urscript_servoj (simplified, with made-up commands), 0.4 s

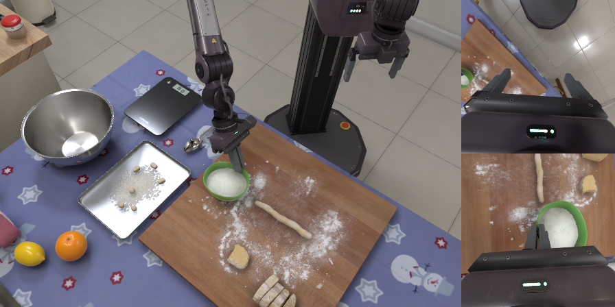R joints -15 116 -19 111 -17 10 69, 486 -416 98, 48 22 -85, 72 -65 24, 4. L joints 155 -2 -122 105 -35 54 -154, 370 -68 296, 0 0 -100, 0 100 0, 110. Torso joints 663. Camera 1078 -507 1019, -57 6 -82, 11 99 0
right: servoj([-0.2704, 2.0238, -0.3237, 1.9296, -0.2889, 0.1746, 1.2094])
right: rq_move(246)
left: servoj([2.7110, -0.0345, -2.1253, 1.8393, -0.6162, 0.9442, -2.6844])
left: rq_move(0)
set_torso([0.663])

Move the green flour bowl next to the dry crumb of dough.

right: servoj([-0.1352, 2.1119, -0.5224, 2.1387, -0.1798, 0.1650, 1.0900])
right: rq_move(245)
left: servoj([2.7099, -0.0355, -2.1255, 1.8397, -0.6158, 0.9421, -2.6840])
